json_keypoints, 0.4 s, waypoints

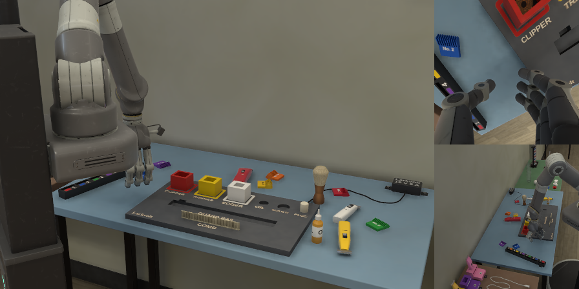R 276 305 71, -2 -1 -100, -7 -100 1, 44, tips 0 -36 176, 30 32 178, 0 32 178, -30 32 178. Base. Camera -233 -1195 732, 45 83 -33, 88 -47 0
{"arm": {"points": [278.7, 305.6, 191.4, 278.4, 337.0, 71.2, 274.1, 272.8, 71.7], "thumb": [0.0, -36.0, 175.9], "index": [30.3, 31.9, 178.0], "middle": [0.0, 31.7, 178.1], "ring": [-30.3, 31.6, 177.8]}, "base": [0.0, 0.0, 0.000]}

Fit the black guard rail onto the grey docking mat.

{"arm": {"points": [222.7, 457.8, 183.8, 210.8, 487.3, 63.8, 233.6, 427.6, 63.8], "thumb": [0.0, -34.9, 175.9], "index": [30.3, 32.8, 177.9], "middle": [0.0, 32.4, 178.0], "ring": [-30.3, 32.3, 177.8]}, "base": [0.1, 0.0, 0.000]}
